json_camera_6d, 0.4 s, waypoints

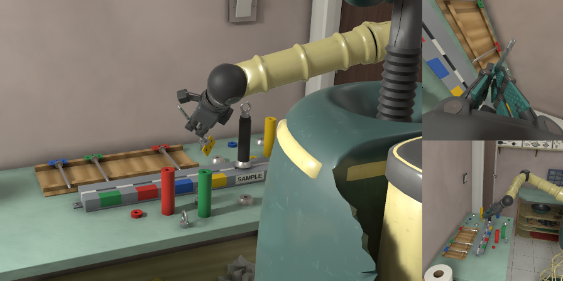R -33 -36 1538, -30 37 88, 42 -78 46, 7. Base. Camera 709, 2 -92 -38
{"arm": {"position": [-0.033, -0.036, 1.538], "rotation": [-0.860, -0.505, -0.078, 0.417, -0.781, 0.464], "gripper": 0.007}, "base": [0.000, 0.000, 0.000]}

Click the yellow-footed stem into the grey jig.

{"arm": {"position": [0.006, -0.026, 1.526], "rotation": [-0.323, -0.918, 0.231, 0.896, -0.218, 0.386], "gripper": 0.000}, "base": [0.000, 0.000, -0.001]}
